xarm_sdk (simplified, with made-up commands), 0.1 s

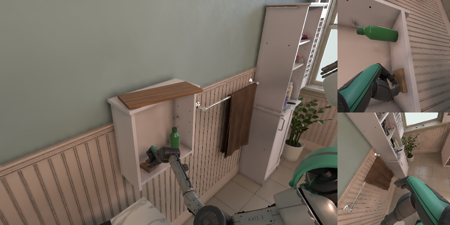R 245 -481 431, 74 36 -57, 12 -90 -41, 96, tips 15 -12 123, 21 106 124, 4 106 125, -13 107 122, -28 104 102. L 685 231 32, 50 41 -76, -64 77 0, 0, tips 15 -36 125, 16 -58 125, 7 -44 68, -10 -40 60, -21 -40 54. Camera 46 685 704, 66 -60 -45, -68 -73 -2
right.set_servo_cartesian([245.2, -481.3, 430.8, -143.9, -45.2, -20.1])
right.set_gripper_position(850)
right.move_thumb(14.9, -12.0, 123.1)
right.move_index(21.1, 105.6, 124.2)
right.move_middle(3.9, 106.3, 125.3)
right.move_ring(-12.5, 106.7, 121.6)
right.move_little(-28.1, 104.4, 102.2)
left.set_servo_cartesian([685.1, 231.1, 32.4, -179.7, 40.3, -140.0])
left.set_gripper_position(3)
left.move_thumb(15.0, -36.1, 124.5)
left.move_index(15.7, -58.5, 125.4)
left.move_middle(6.6, -44.3, 68.2)
left.move_ring(-9.9, -40.3, 60.0)
left.move_little(-21.2, -39.8, 54.4)

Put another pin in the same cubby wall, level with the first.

right.set_servo_cartesian([245.0, -481.3, 430.8, -143.9, -45.2, -20.2])
left.set_servo_cartesian([685.2, 231.1, 39.1, -179.6, 40.3, -140.0])
left.set_gripper_position(0)
left.move_thumb(15.2, -43.7, 122.4)
left.move_index(16.7, -51.1, 123.2)
left.move_middle(6.6, -44.3, 65.2)
left.move_ring(-10.0, -40.4, 58.5)
left.move_little(-21.3, -40.8, 52.4)
